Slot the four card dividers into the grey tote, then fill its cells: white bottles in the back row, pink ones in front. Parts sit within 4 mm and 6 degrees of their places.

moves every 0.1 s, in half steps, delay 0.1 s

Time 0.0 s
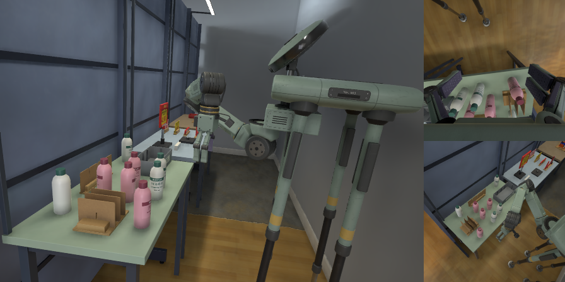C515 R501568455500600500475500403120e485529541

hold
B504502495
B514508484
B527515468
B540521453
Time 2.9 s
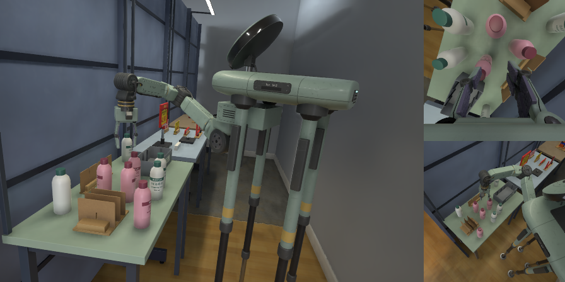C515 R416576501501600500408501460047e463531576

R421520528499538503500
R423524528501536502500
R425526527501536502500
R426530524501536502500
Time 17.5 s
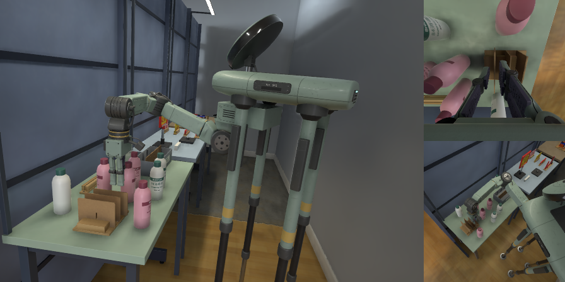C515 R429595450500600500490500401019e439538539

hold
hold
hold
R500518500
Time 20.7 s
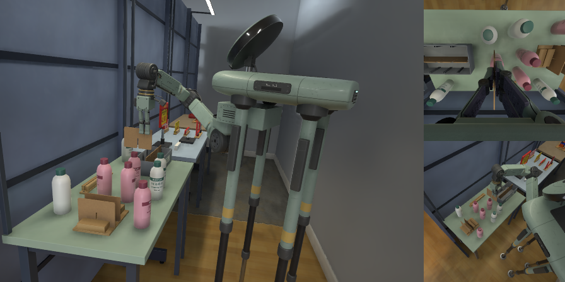C515 R434564517500600499490499401002e475534589

R508506612e595500545
R509508614e598496537
R508520612e592506533
R508534605e578520529
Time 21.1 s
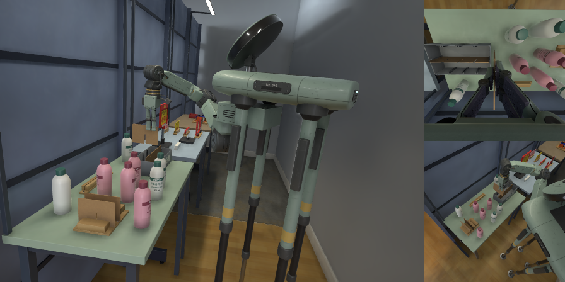C515 R436565541500600499490499401002e496534599

R506554587e571516521
R505570566e557518518
R503566539e534522513
R501552515
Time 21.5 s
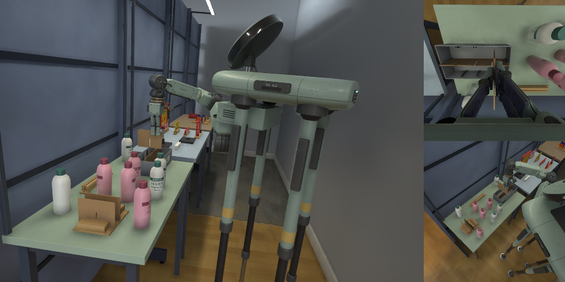C515 R438577557500600499489499401002e511538604

R501532502
R500516500
R500506500
R500504500
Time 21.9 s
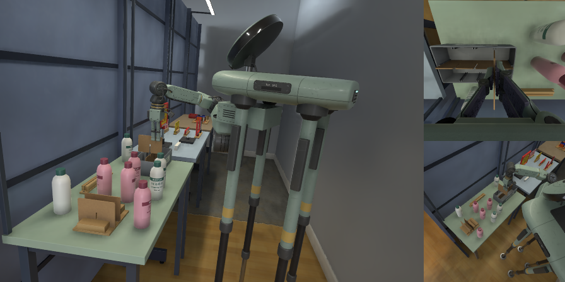C515 R438583558500600500489500401002e512542605

hold
hold
hold
R502506499
R501514497
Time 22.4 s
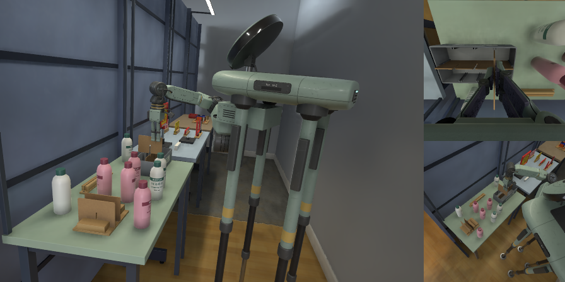C515 R438583558500600500489500401002e512542605

R501522497
R500528500
R500530500
R500526500
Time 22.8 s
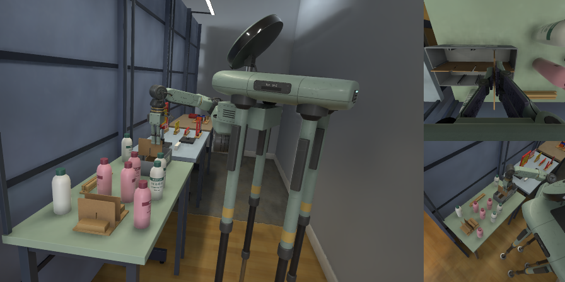C515 R438588558500600500489500401002e513544606

R500516500
hold
hold
hold
R500518500
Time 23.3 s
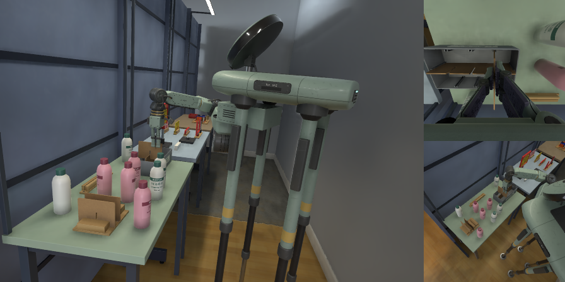C515 R438591558500600500489500401002e513546606

R500538500
R500554500
R502556499
R500550500
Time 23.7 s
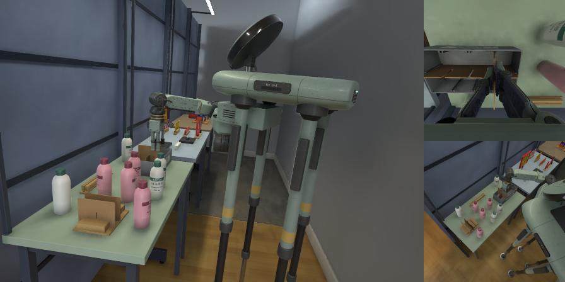C515 R438598558500600500489500401002e513549607

R500542500
R500530500
R500518500
hold
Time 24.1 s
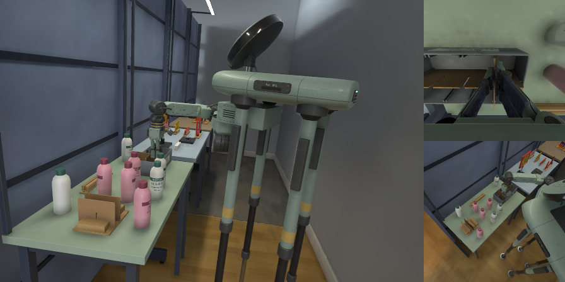C515 R438607558500600500489500401002e513553608

hold
R500500500
hold
R500500500500500500513
hold
R500498500
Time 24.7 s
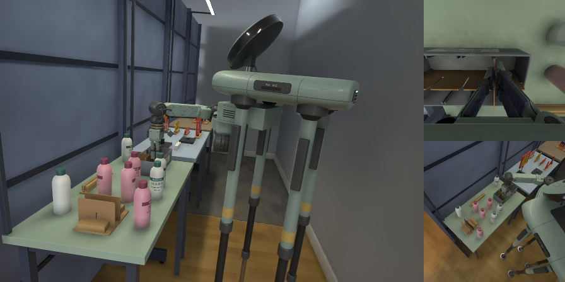C515 R438607558500600500489500401003e513554608

R500492500
R500484500
R500466500
R499448496
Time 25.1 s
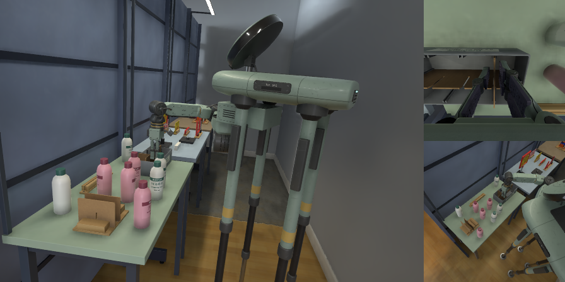C515 R438606558500600500489500401019e513553608

R497426480
R496412459
R495418432e455440476
R492438412e442440470
